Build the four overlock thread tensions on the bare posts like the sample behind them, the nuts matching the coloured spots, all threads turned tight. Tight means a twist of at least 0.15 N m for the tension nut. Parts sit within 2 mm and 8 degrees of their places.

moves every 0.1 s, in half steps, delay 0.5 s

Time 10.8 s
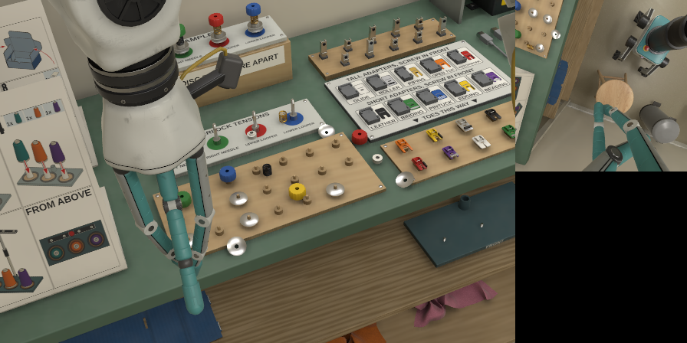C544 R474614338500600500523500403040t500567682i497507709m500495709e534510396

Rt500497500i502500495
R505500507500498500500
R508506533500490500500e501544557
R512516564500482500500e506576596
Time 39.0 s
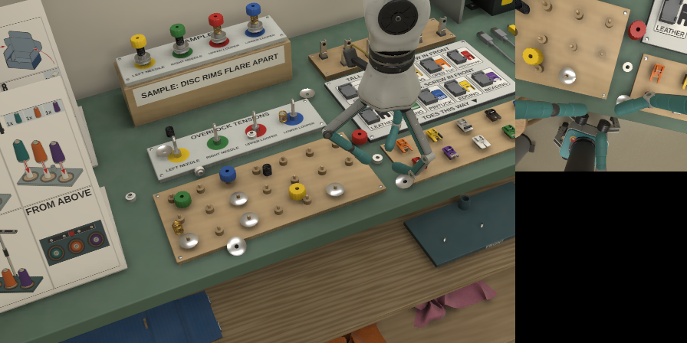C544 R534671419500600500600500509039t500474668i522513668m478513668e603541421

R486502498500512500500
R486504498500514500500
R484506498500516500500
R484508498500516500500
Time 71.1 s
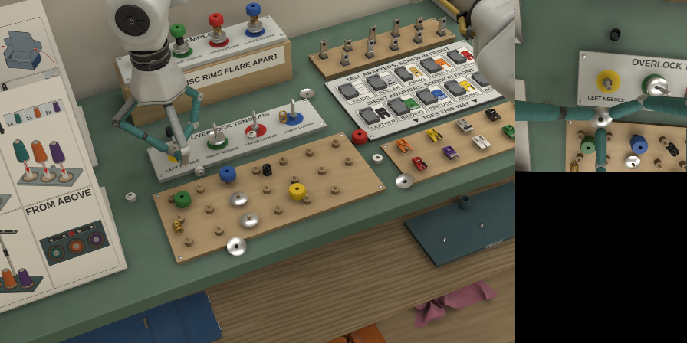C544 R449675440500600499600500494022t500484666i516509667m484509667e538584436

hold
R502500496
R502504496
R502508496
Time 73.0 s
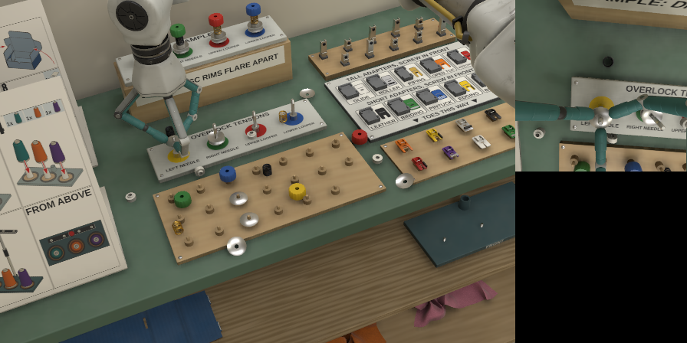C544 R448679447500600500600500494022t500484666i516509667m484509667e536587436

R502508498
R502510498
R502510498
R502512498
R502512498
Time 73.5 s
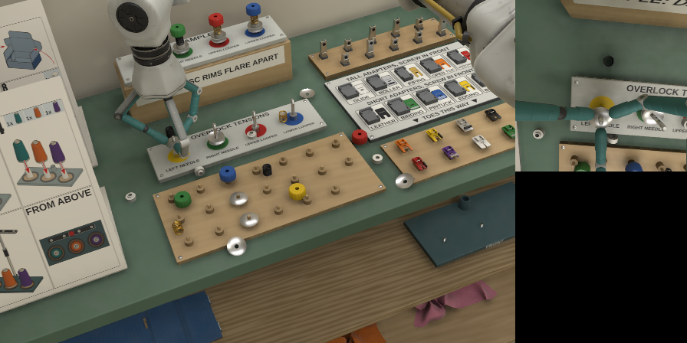C544 R448680447500600500600500494022t500484666i516509667m484509667e536587436

R502512498
R502510498
R502510498
hold
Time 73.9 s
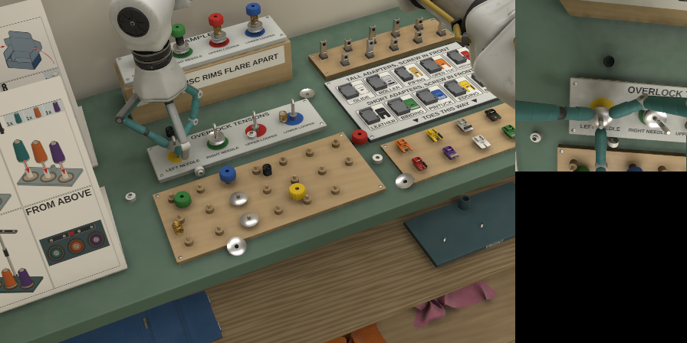C544 R448682447500600500600500494022t500484666i516509667m484509667e535587436

hold
hold
hold
Rt500501499i497499498m503499498
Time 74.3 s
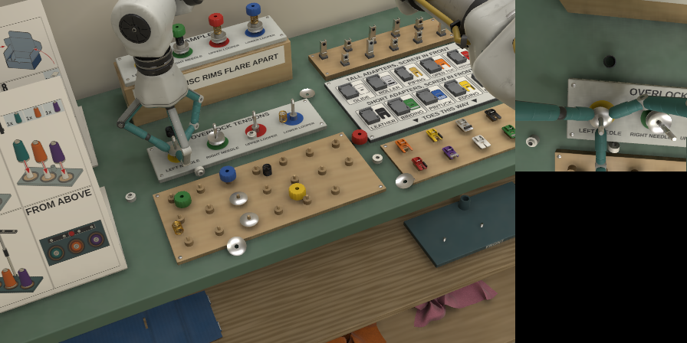C544 R448684447500600500600500494022t500484666i516509667m484509667e535588435

Rt500496501i501501500m499501500
Rt500492501i505504500m495504500
Rt500491502i507504501m494504501
Rm495503501
hold
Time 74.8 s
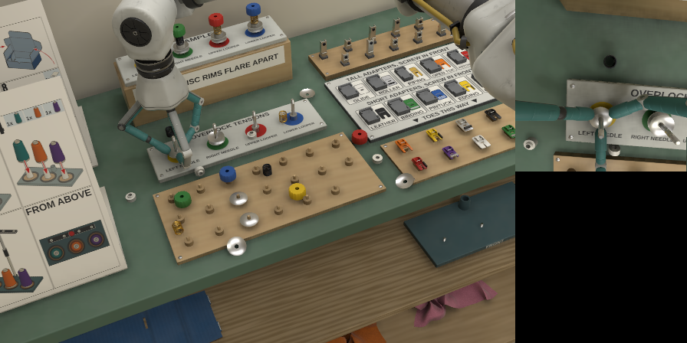C544 R448686447500600500600500494022t500484666i516509667m484509667e535588435

R504494499
R504490499
R511466495500502500500
R519436490500504498500
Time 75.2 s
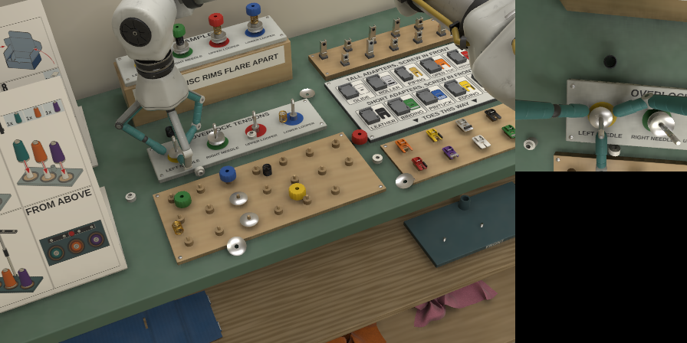C544 R448686447500600500600500494036t500475667i521512667m479512667e534588435

R541424479501508496500
R569434466503514492500
R592458459503518490500
R604480455503522490500
R611494454503522488500
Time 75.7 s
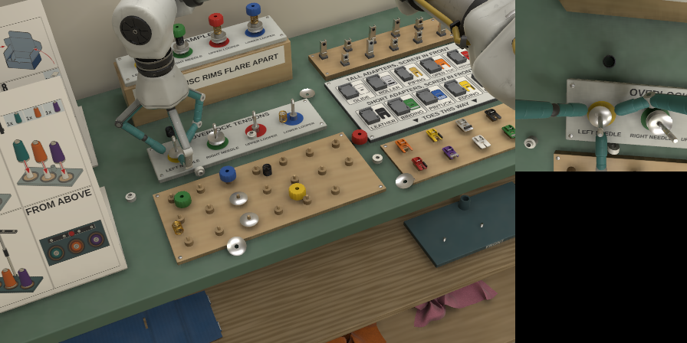C544 R448684447500600500600500494039t500474668i522513668m478513668e535588436

R613502454505524489500
R612506458505524489500
R614508460505524489500e545452496
R614508462505524489500e547460496
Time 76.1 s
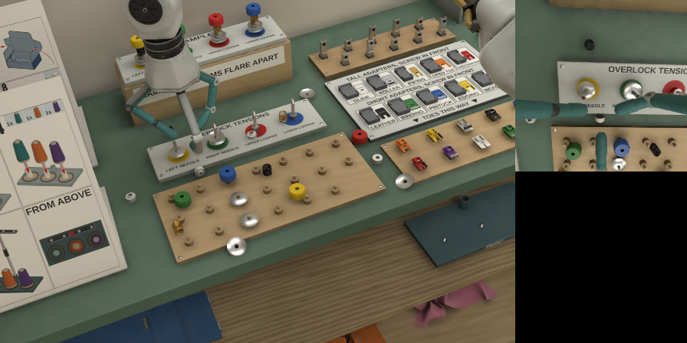C544 R458674443503600502599497487039t500474668i523513668m478513668e543578438

R615508464505526489500e543460493
R615508468507526489500
R617508470509526489500
R616508474509526489500
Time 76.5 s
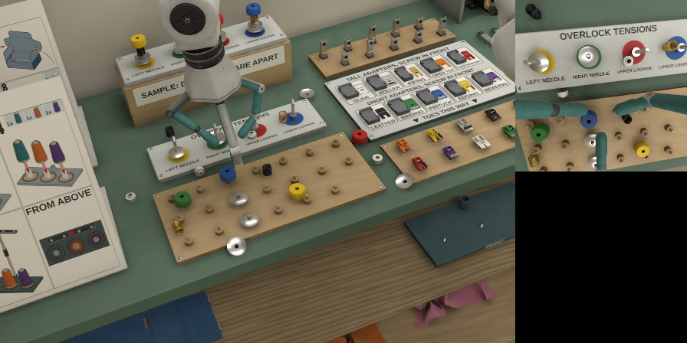C544 R477674435510599504596492473039t500474668i523513668m478513668e553566438

R616508476510526487500
R615508480510526487500
R617510483511526489500e528468485
R619510487511528489500e528470485
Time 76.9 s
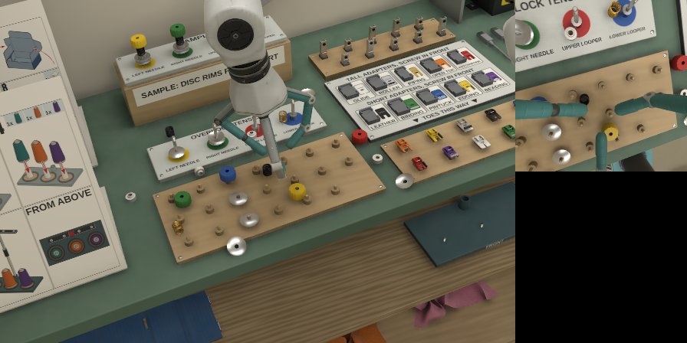C544 R497675430516598506590488459039t500474668i523513668m478513668e562558437

R618510491511528489500e526472485
R609516496511526489500
R595526498511522489500
R569526499509516493500
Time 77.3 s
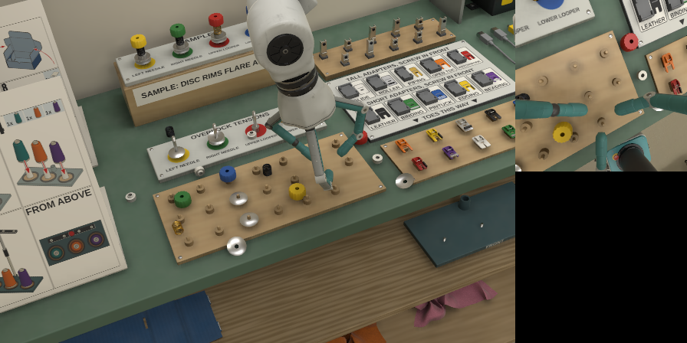C544 R517677426524597509582485444039t500474668i523513668m478513668e567550434

R538516499
R514506498502504498500
hold
hold
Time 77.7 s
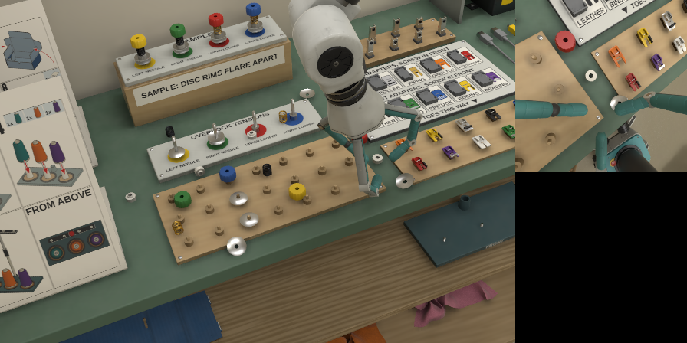C544 R537679425531594512571485431039t500474668i523513668m478513668e572544431

hold
hold
hold
R500498498
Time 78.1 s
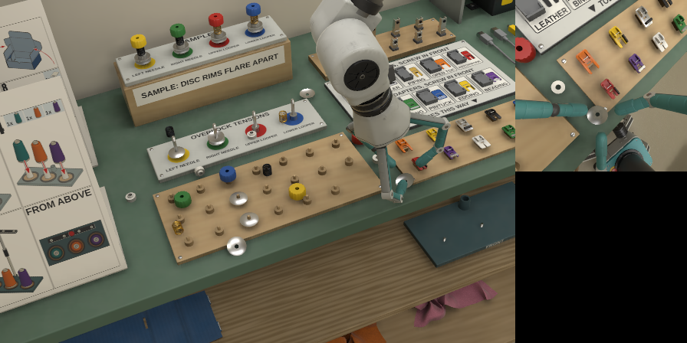C544 R546683425535593513565486426039t500474668i523513668m478513668e572543431

hold
R498500498
hold
R500498498
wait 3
R502502496496498499500
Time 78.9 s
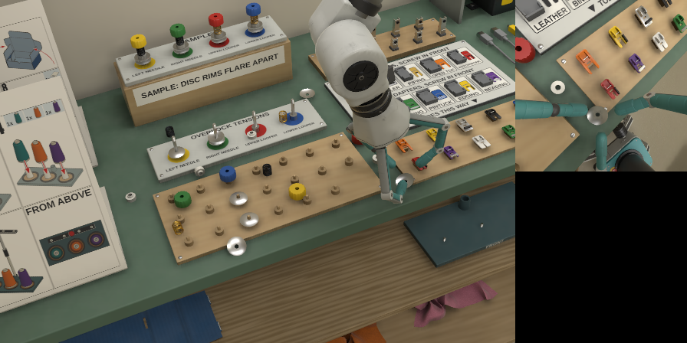C544 R546683425535593513565486425039t500474668i523513668m478513668e571543431

R504506497494496497500
R504510497
R502512498
R500512498
R500512498
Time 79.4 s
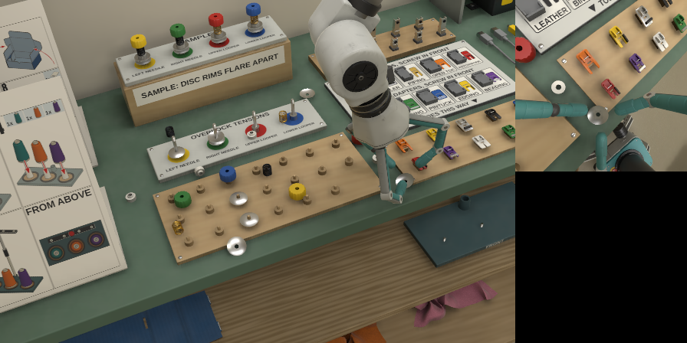C544 R546683425535593513565486425039t500474668i523513668m478513668e571543431

R502512498
R502512498
R502508498
hold
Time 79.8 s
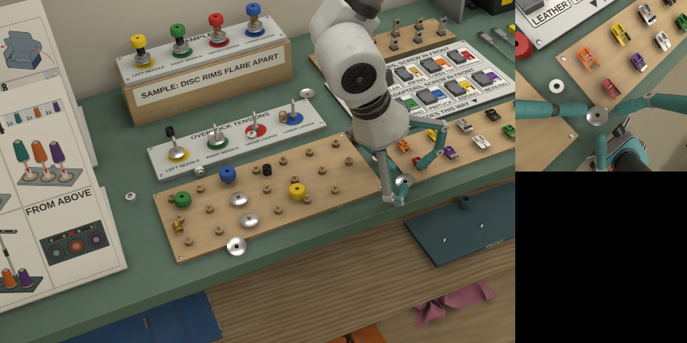C544 R547685425536593511566483427039t500474668i523513668m478513668e570544432

hold
Rt500503500i497498500m502498500
Rt500505500i495498500m504497500
Rt500505500i495498500
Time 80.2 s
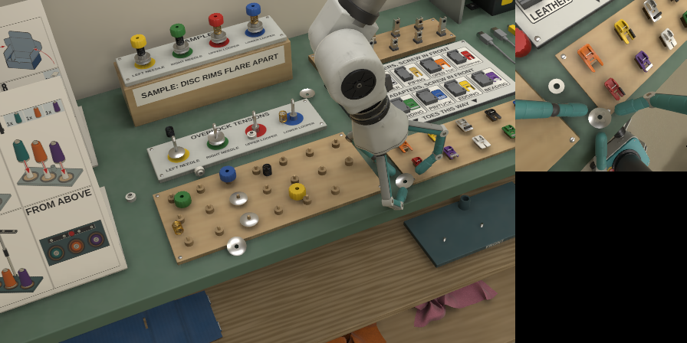C544 R547687425536593511566483427039t500474668i523513668m478513668e569546432

R500500498t500505500i495497500m504497501
Rt500505500i496497500m504498501
Rt500505500i496497500m504498501
Rt500501499i498499499m501499499
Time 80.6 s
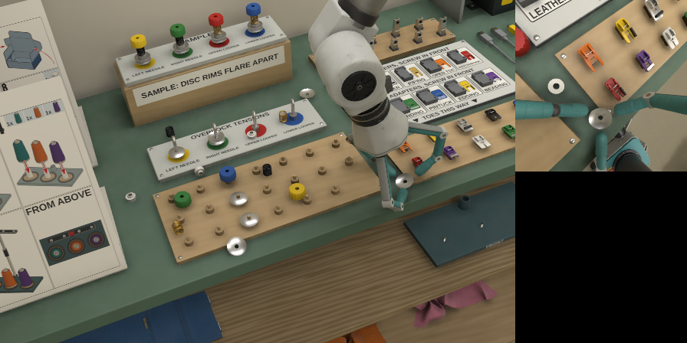C544 R547688425536593511566483427035t500476668i521512668m479512667e569546432

Rt500502498i495497497m504497497
Rt500502498i495497497
hold
R502498498
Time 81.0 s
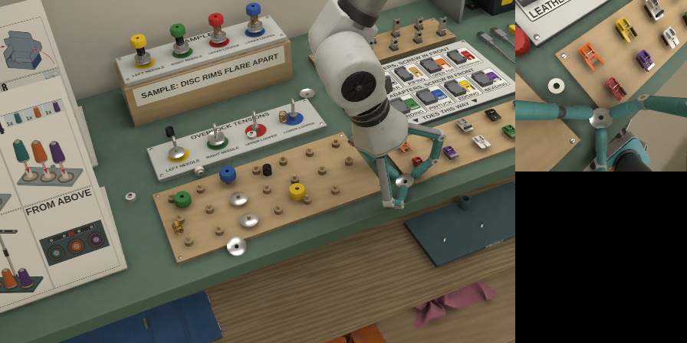C544 R546688425536593511566483427024t500482668i516509668m484510668e568547433

R502494498
R494488499
R463478507498496504500t500501500i497499499m503499499
R428472515493490507500e505512505
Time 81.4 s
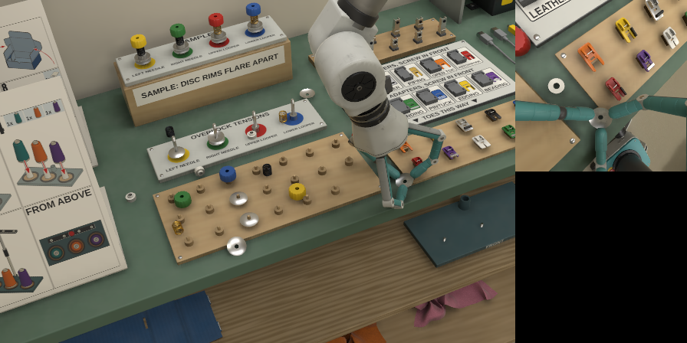C544 R546688425536593511566483427022t500484666i516508667m484509667e568547433

R396472523491486511500e499524510
R380476527490482513500e488536515
R371478530490482513500
R367480530490482513500
R367480530490482515500
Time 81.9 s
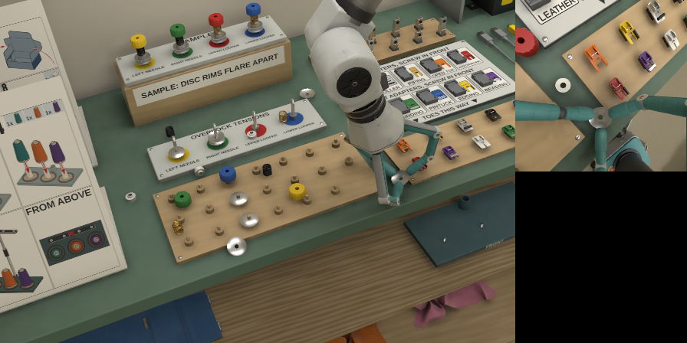C544 R543686425535593511567483428022t500483667i515508667m484509667e569546432

R369480530492482515500
R369480530492482515500
R369480528494480515500
R369480528494480515500
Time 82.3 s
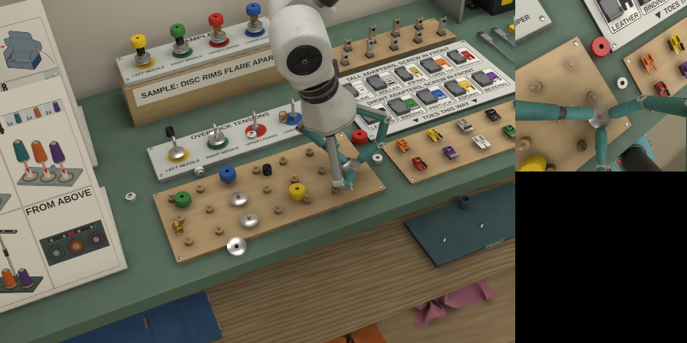C544 R522682430528596508575484436022t500483667i515508667m484509667e568550434

R371480530494480515500e448568510
R371482530494482515500
R371482530494482515500
R371482528496482516500
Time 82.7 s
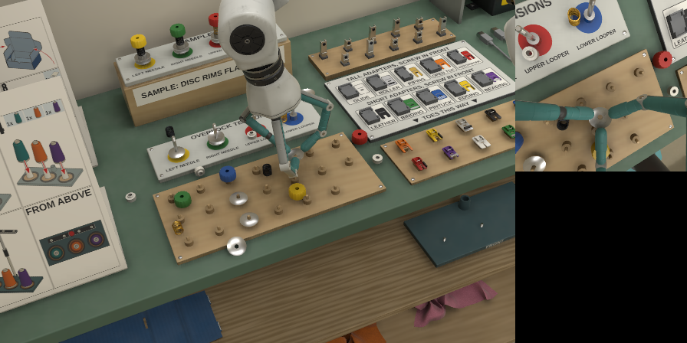C544 R499679436520598505583486445022t500483667i515508667m484509667e561558437

R373482528496482516500t500502499m502498499
R386486526496482514500
R407490520497486512500t500502498m503498498
R444494511t500503498i496498498
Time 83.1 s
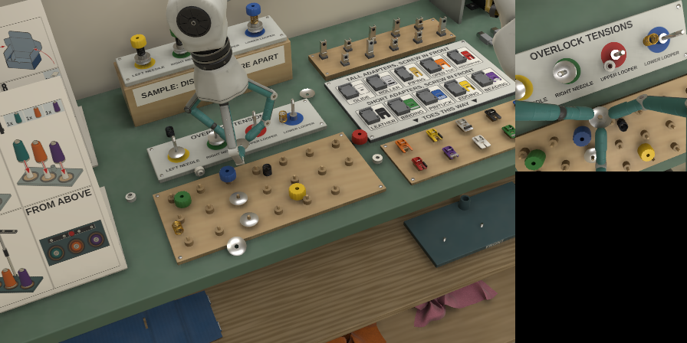C544 R475677441511599503589491456022t500483667i515508667m484509667e552569438

R475496505501496504500i497498499
Rt500502499i498499499m502498499
hold
R502496496502500502500
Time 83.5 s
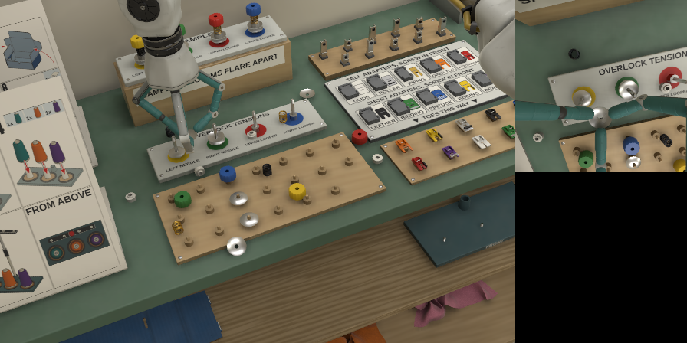C544 R453675446503600500594497466022t500483667i515508667m484509667e541581437

hold
hold
hold
R504498499
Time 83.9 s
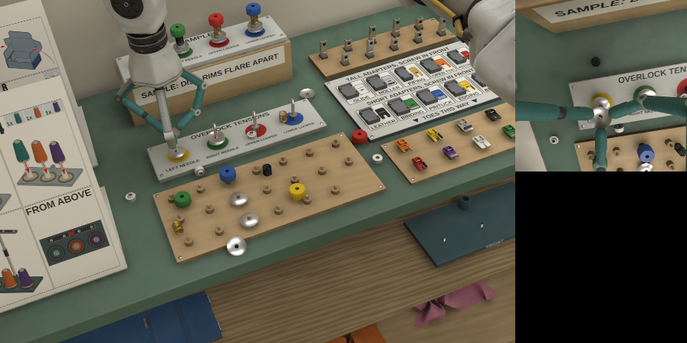C544 R448674447501600500595499468022t500483666i515508667m484509667e536586436

R506502499
R506504499
R504508497
R502510496
R502512496
